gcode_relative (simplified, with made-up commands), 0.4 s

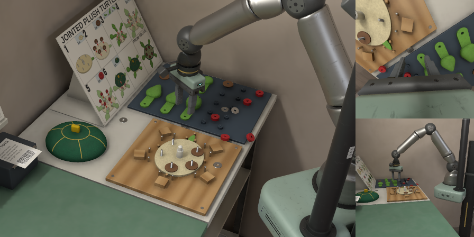R 463 282 65, -1 0 -100, 97 26 -1, 48. Base. Camera -821 904 1104, 72 -34 -61, -38 -92 6

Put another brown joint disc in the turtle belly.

G91 G1 X89.8 Y-13.0 Z-1.4 A0.0 B-0.2 C-3.8 S48.3
